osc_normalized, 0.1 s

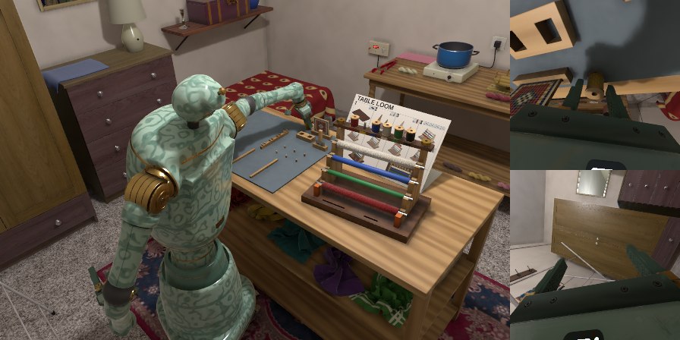R -229 -271 667, -79 45 41, -14 52 -85, 110. L 199 835 820, 24 25 -94, -72 69 0, 42. Base. Camera 798 -874 1767, -40 73 -56, 90 44 -7

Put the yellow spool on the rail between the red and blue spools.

[0.000, 0.000, 0.000, 0.000, 0.000, 0.000, -1.00, 0.000, 0.000, 0.000, 0.000, 0.000, 0.000, 0.24, 0.000, 0.000, 0.000]
